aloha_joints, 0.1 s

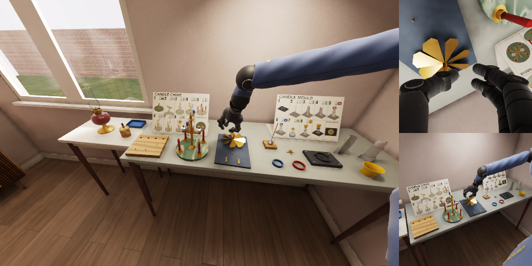R joints 127 45 -125 119 -63 -10 116, 800 -269 941, 49 -4 -87, 63 71 32, 23, tips 0 -24 176, 15 22 178, -15 22 178. Torso joints 541. Base. Head -7 34. Camera 144 -18 1375, 82 -10 -57, -12 -99 0
[2.214, 0.777, -2.180, 2.081, -1.106, -0.178, 2.023, 0.15, 0.000, -0.024, 0.176, 0.015, 0.022, 0.178, -0.015, 0.022, 0.178, 0.541, 0.000, 0.000, 0.000, -0.125, 0.600]

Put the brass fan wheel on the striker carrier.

[2.151, 0.849, -2.151, 2.063, -1.109, -0.244, 1.933, 0.16, 0.000, -0.023, 0.177, 0.015, 0.023, 0.178, -0.015, 0.022, 0.178, 0.542, 0.000, 0.000, 0.000, -0.124, 0.600]
